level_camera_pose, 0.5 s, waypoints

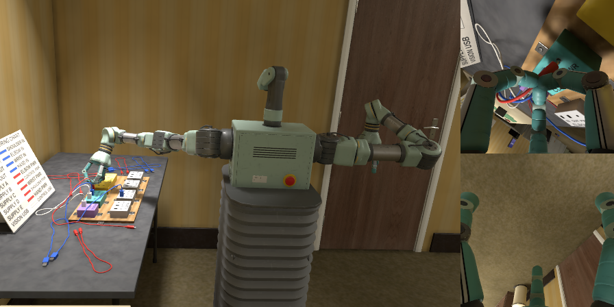R 621 446 1535, 0 100 0, -8 0 100, 142, tips 0 -82 147, 71 41 147, -71 41 147. L -580 628 1557, -23 83 -51, 36 56 74, 1, tips 0 9 130, 8 -2 134, -8 -1 134. Base. Camera 719, 2 27 96, 100 -7 0
R655611634500600500492500600142t500500500i500500500m500500500 L355657639477583449536556574001t500500500i500500500m500500500 B500500500

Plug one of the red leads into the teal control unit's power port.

L355659638477583449537556574000t500497498i487505491m513504491
